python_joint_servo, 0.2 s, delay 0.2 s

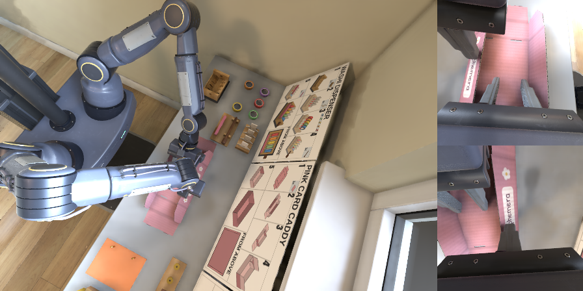R joints -15 52 10 86 -35 54 -46, 515 -28 801, 5 0 -100, 100 2 5, 0. L joints 16 49 28 107 -8 26 -80, 444 21 777, 1 -61 -79, -100 -1 0, 40. Torso joints 430. Base. Camera 604 -171 1684, -7 37 -93, 91 41 9
right.servo_j([-0.263, 0.907, 0.180, 1.493, -0.611, 0.937, -0.802])
right.gripper.move(0.000)
left.servo_j([0.288, 0.862, 0.491, 1.875, -0.145, 0.448, -1.392])
left.gripper.move(0.040)
torso.move(0.430)
base.move(0.000, 0.000, 0.000)

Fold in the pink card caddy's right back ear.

right.servo_j([-0.166, 0.986, 0.202, 1.232, -0.569, 1.108, -0.998])
left.servo_j([0.275, 0.877, 0.472, 1.875, -0.154, 0.431, -1.385])
